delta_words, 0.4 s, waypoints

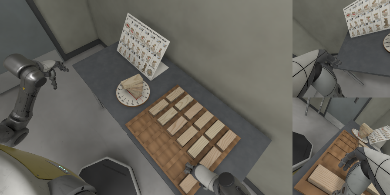R 231 799 37, -1 100 0, -65 0 76, 62, tips 12 11 134, 26 90 136, 7 90 136, -11 44 71. L -458 637 504, 0 100 -1, -11 -1 -99, 104, tips 9 10 133, 25 -112 135, 6 -113 135, -11 -113 131. Base. Camera 1587, 0 86 52, 100 -1 0

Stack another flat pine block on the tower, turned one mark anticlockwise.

R down 3 near 6 tipaway 0 open 1t500500500i500500500r500500500 L right 0 B500500500
